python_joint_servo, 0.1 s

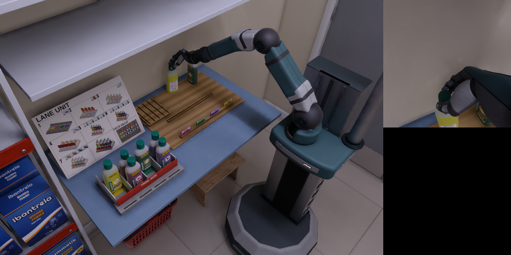R joints 85 39 90 -6 60, 161 -729 1040, 56 -45 -69, -63 -78 0, 25, tips 15 25 124, 21 64 126, 4 66 125. Torso joints 647. Base. Camera 1033 350 2022, -47 -50 -72, -73 68 1
arm.servo_j([1.483, 0.687, 1.568, -0.099, 1.046])
arm.gripper.move(0.025)
arm.move_thumb(0.015, 0.025, 0.124)
arm.move_index(0.021, 0.064, 0.126)
arm.move_middle(0.004, 0.066, 0.125)
torso.move(0.647)
base.move(0.000, 0.000, 0.000)

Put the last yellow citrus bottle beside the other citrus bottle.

arm.servo_j([1.483, 0.667, 1.566, -0.079, 1.046])
arm.gripper.move(0.010)
arm.move_thumb(0.016, 0.044, 0.119)
arm.move_index(0.020, 0.051, 0.122)
arm.move_middle(0.005, 0.061, 0.123)
